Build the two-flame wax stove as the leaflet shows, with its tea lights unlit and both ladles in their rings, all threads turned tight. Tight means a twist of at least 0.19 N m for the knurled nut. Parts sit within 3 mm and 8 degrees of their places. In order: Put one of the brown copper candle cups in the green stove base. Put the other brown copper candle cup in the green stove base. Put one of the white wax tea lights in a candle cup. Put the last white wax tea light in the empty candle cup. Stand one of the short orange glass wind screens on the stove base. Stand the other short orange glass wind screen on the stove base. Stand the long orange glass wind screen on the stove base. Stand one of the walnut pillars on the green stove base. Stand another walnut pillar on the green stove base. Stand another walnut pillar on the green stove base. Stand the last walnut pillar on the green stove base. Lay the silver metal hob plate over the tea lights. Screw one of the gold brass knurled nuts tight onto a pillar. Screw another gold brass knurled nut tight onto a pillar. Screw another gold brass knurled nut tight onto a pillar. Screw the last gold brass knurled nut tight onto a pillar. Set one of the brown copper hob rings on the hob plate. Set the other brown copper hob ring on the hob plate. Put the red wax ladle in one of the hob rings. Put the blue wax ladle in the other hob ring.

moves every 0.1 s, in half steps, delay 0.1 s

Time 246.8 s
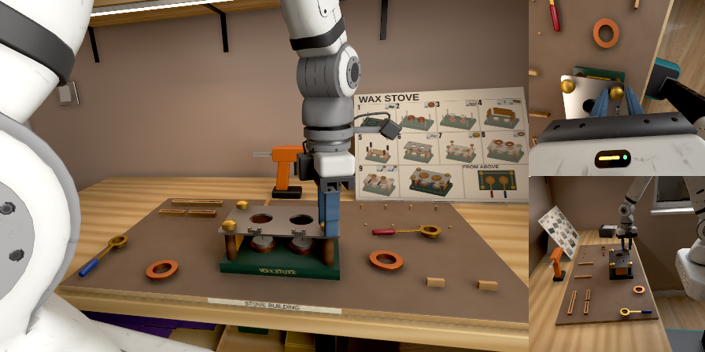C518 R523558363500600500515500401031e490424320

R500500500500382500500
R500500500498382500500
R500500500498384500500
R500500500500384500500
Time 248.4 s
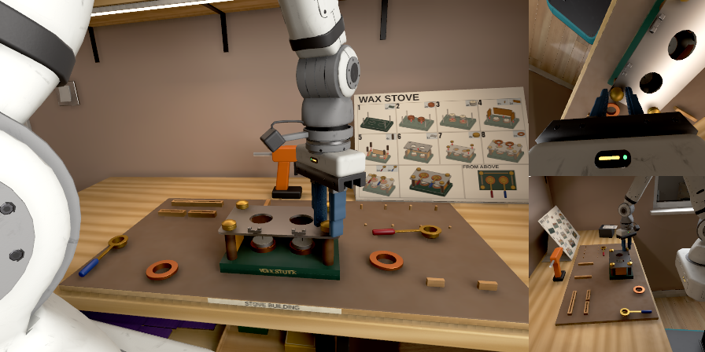C518 R523558363500600500449500586031e490424321

R500498500500496500500
hold
hold
R500498500500508500500
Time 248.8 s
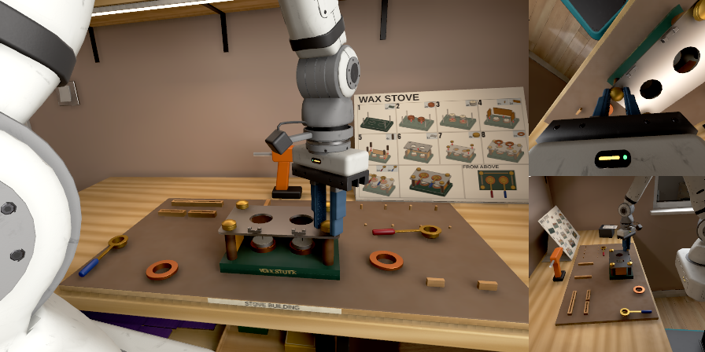C518 R523558362500600500440500580024e490424321

R500498500500550500500
R500498500500596500500
R500498500500614500500
R500498500500618500500
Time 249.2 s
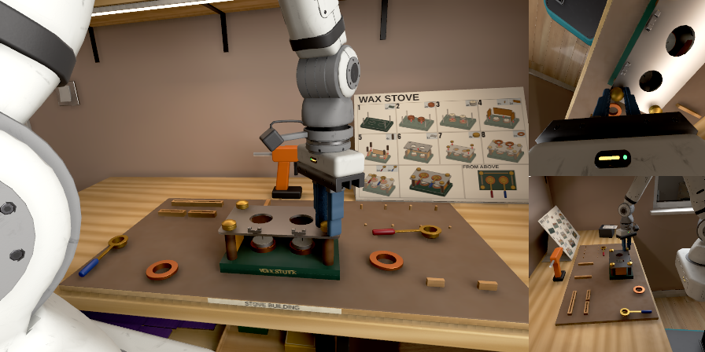C518 R523559363500600500484500599024e490424321

R500498500500618500500
R500498500500618500500
R500498498500618500500
R500498498500620500500
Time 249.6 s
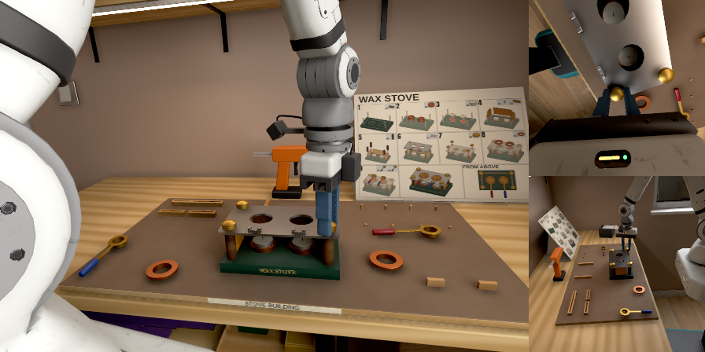C518 R523559363500600500566500575024e490424321

R500498498500620500500
R500498498500618500500
R500498498500618500500
R498498498500618500500
